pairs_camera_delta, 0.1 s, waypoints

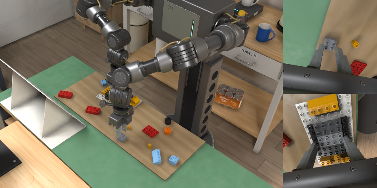R -111 -18 1679, -3 75 66, 63 -50 59, 61. L -85 160 1492, -3 75 66, 58 -53 62, 29. Base. Camera 1172, 3 -75 -66

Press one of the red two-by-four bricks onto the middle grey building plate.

R: position x=-12 y=-3 z=-15 rotation rx=+0.1 ry=+0.0 rz=-0.2 | L: position x=+0 y=-1 z=+0 rotation rx=+0.0 ry=-0.3 rz=-0.2 | base forward=+0 left=+0 turn_left=+0.0
